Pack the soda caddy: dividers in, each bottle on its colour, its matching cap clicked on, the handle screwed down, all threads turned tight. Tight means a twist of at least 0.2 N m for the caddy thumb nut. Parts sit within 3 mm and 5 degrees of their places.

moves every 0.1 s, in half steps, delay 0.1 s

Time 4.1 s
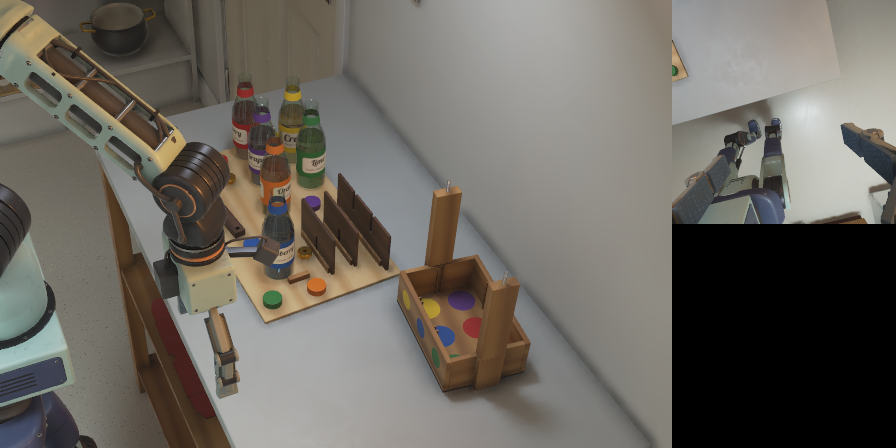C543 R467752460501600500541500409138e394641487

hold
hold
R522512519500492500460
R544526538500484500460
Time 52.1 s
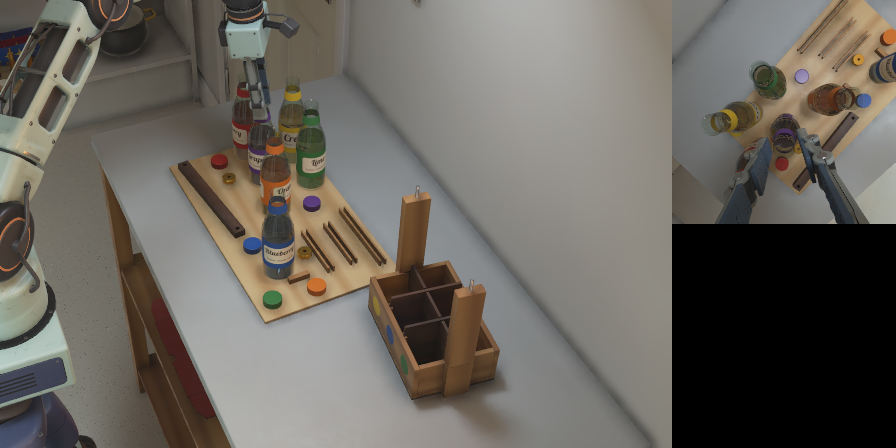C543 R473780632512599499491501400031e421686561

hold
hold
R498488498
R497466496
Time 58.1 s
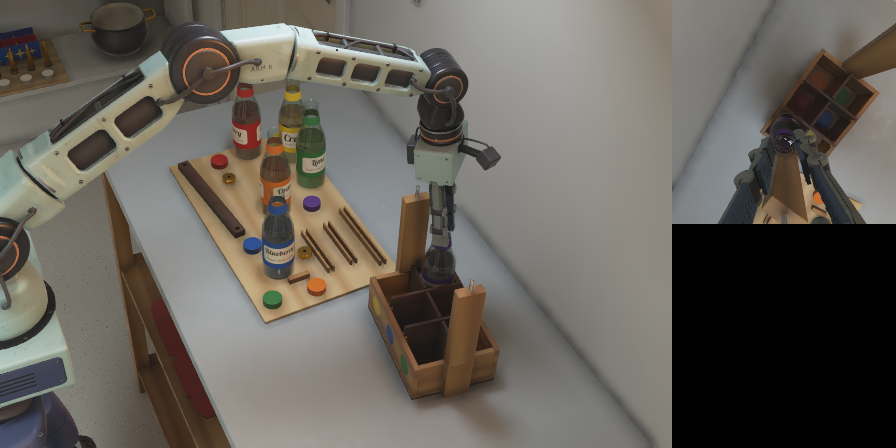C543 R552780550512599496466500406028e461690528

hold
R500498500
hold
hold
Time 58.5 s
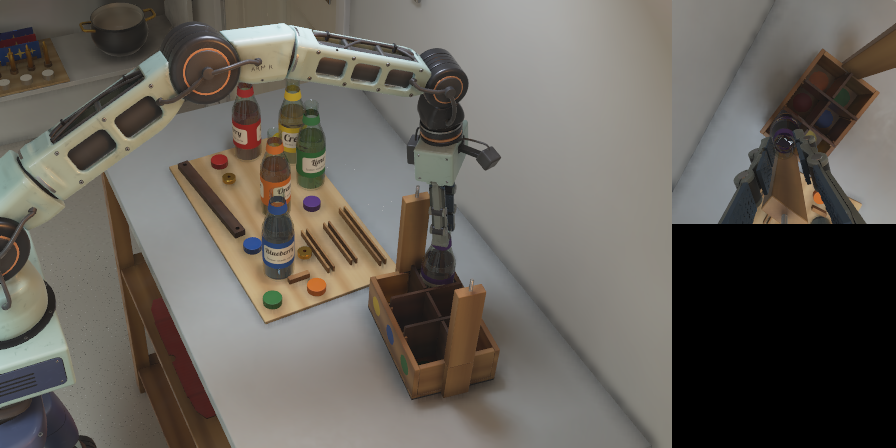C543 R552780550512599496466500406028e461690528

hold
hold
hold
hold
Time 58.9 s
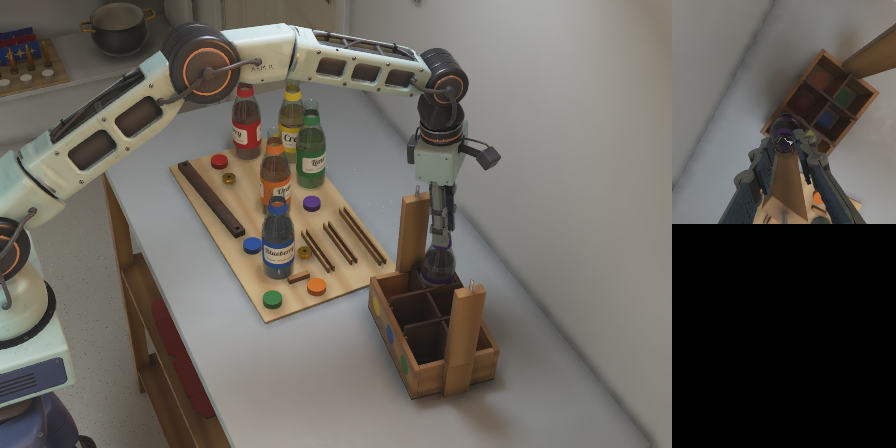C543 R552780550512599496466500406028e461690528

hold
R500500500500500500516
hold
hold
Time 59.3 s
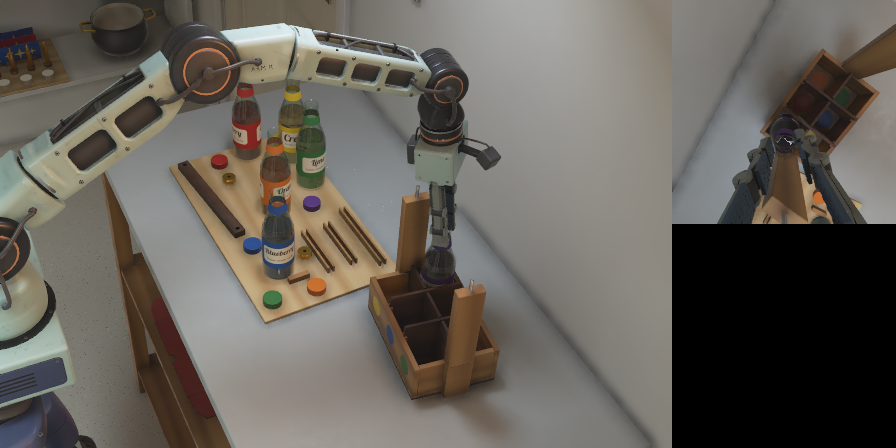C543 R552780550512599496466500406035e461690528

hold
R500494500
R500470500
R498442502500498500500
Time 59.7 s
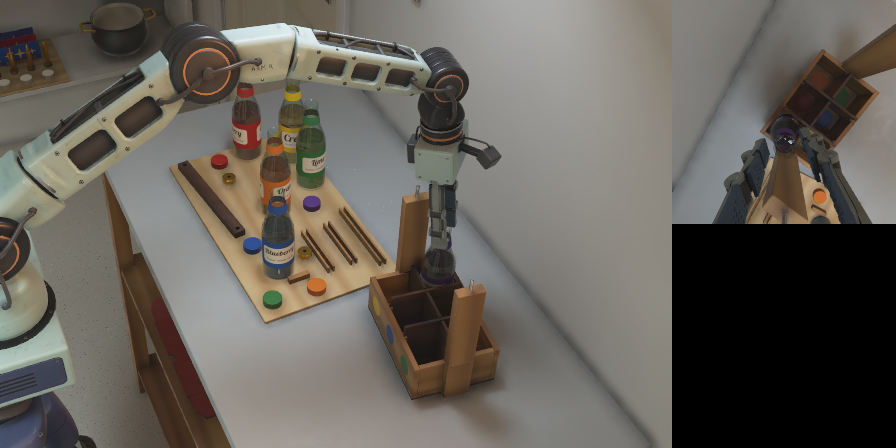C543 R552779550512599496466500406045e461690528

R492428513500494500500
R481430526500488500500
R462444534500482500500
R442464533500480500500
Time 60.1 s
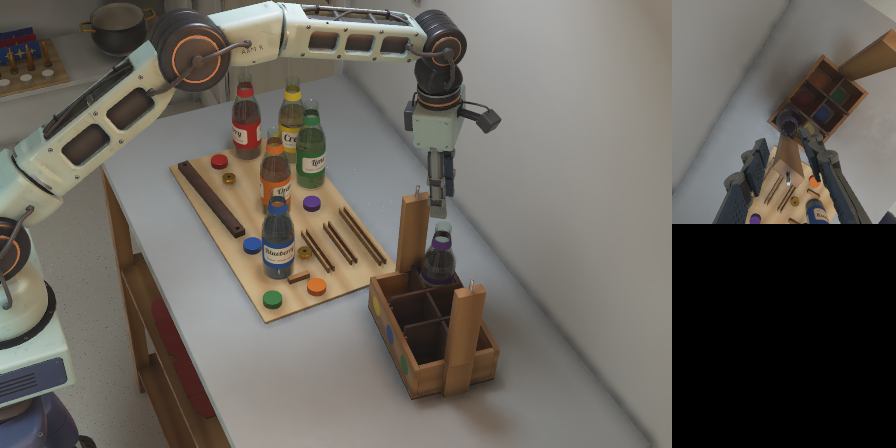C543 R549764554512599497473501404045e458685527

R425482535500478500500
R415496538500478502500
R413506550500476502500
R418510559500476500500
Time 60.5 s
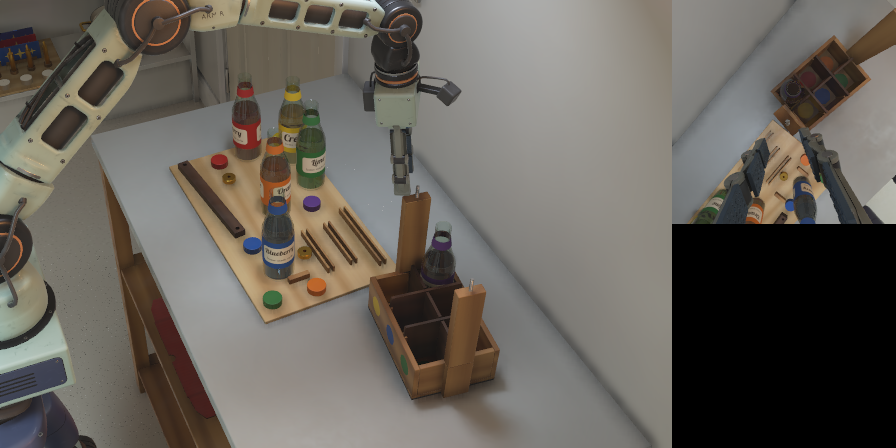C543 R532761562513599499489501401044e446672529

R423510567500476500500
R425510572500474502500
R425512572500474502500
R427512572500476500500
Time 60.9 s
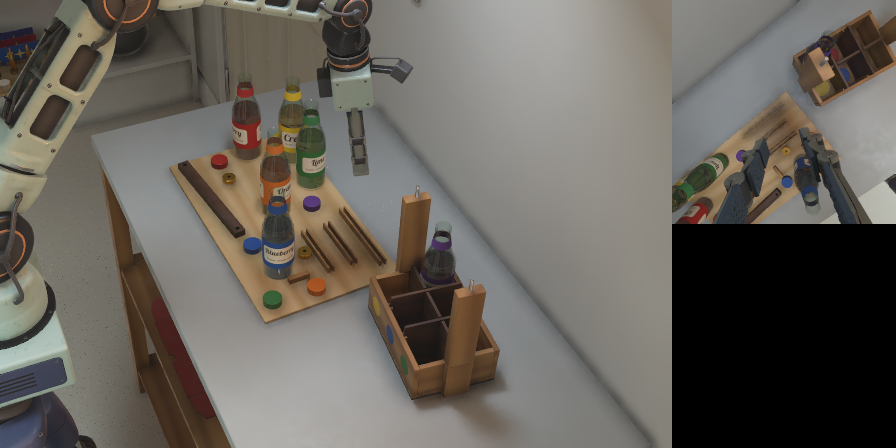C543 R515763576513599502508501400045e436666531

R425510572500476500500
R425512572500476500500
R425512572500476500500
R427512570500476500500
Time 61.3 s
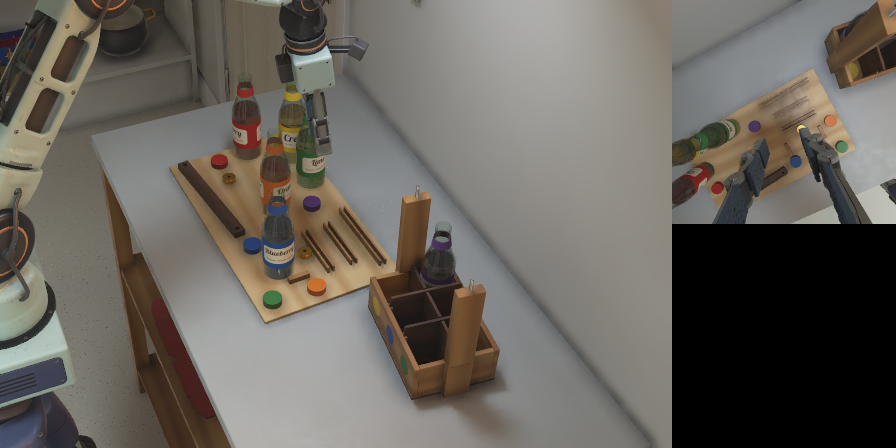C543 R499766592513599504526500403045e429664535

R427512568500478502500
R434512563500480502500
R450508550500486500500
R466506534
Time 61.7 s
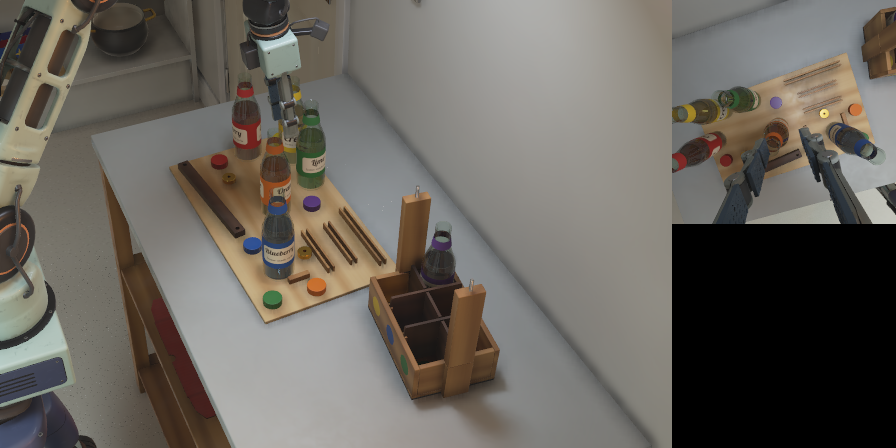C543 R484768606512599505541500409045e424665540

R484506516
R495506505
R500504500
R500502498
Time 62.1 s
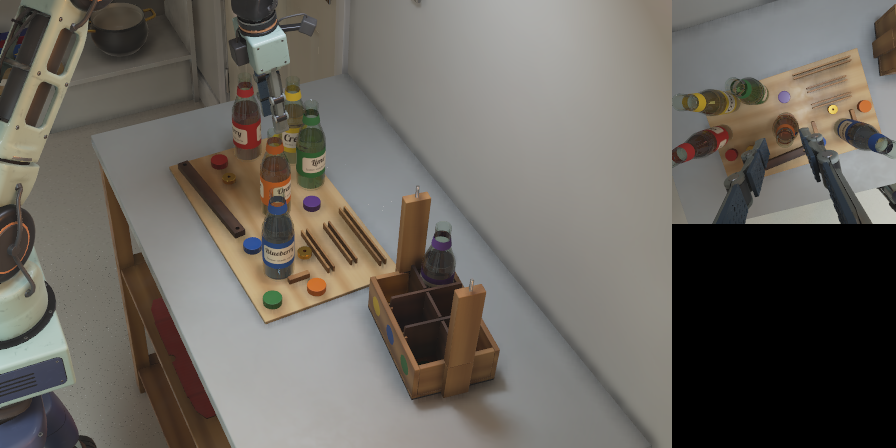C543 R480769609512599505542500409045e422665542

hold
hold
R500502500
R500514500
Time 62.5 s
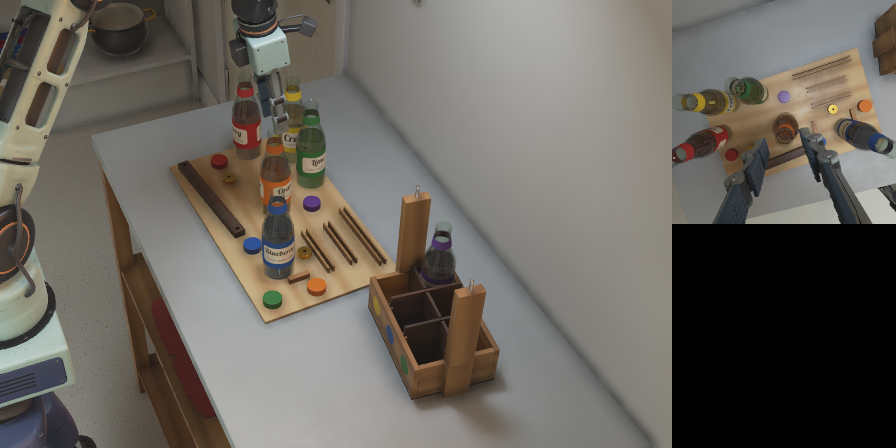C543 R480769609512599506542500409045e422665542

R500526500502498502500
R500536500
R500540500
R498534502
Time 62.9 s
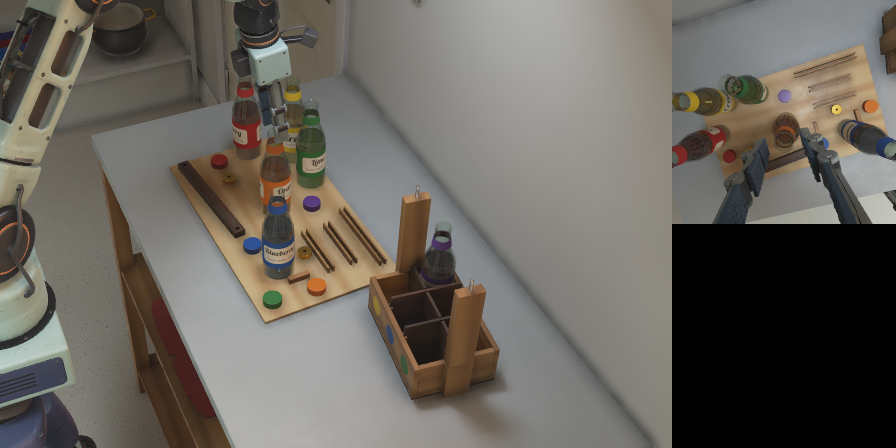C543 R481776609511599506543501410044e424667543

R500522500
R500510500
hold
hold
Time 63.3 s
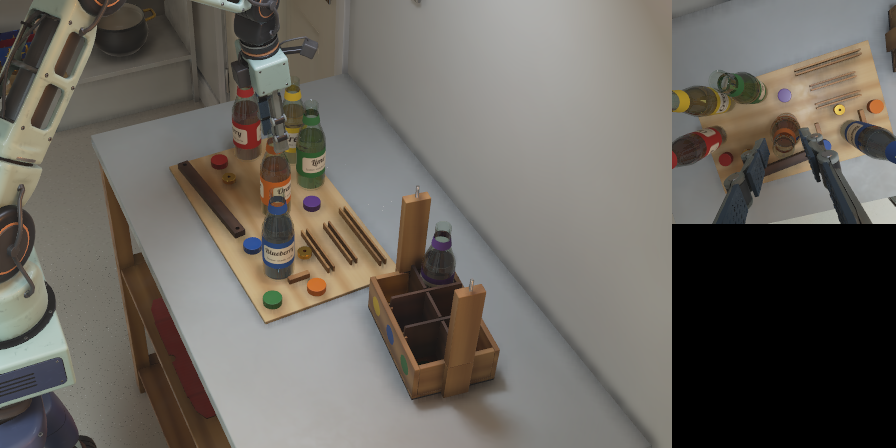C543 R480780609511599506543501410045e425669544

R500500500
hold
hold
R500500500500500500460
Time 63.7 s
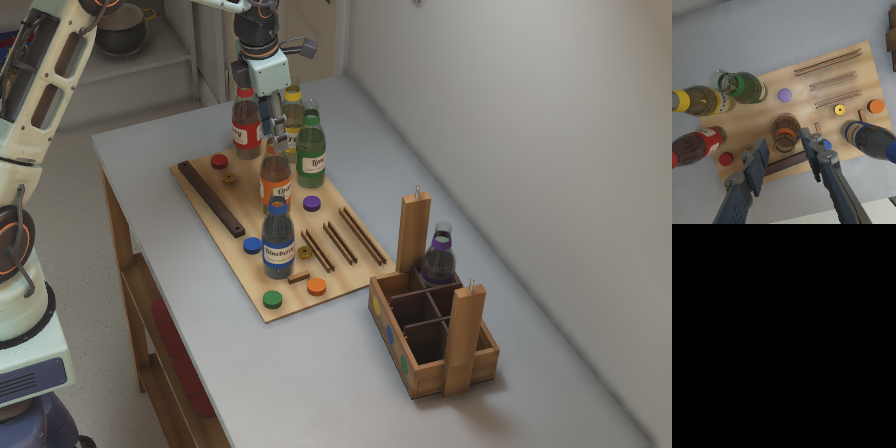C543 R480780609511599506543501410045e425669544

R500500500500500500460
R500500500500500500460
R500500500500500500468
hold
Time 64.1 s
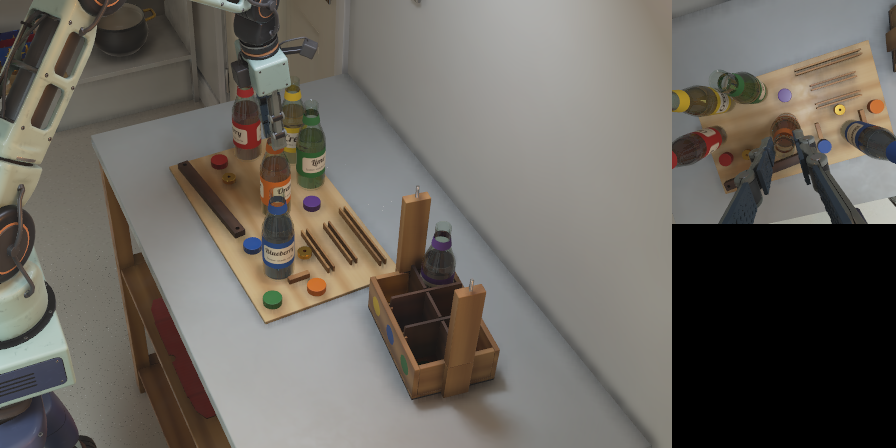C543 R480780609511599506543501410027e425669544

hold
R502490498
R504472497
R514458482500496500500
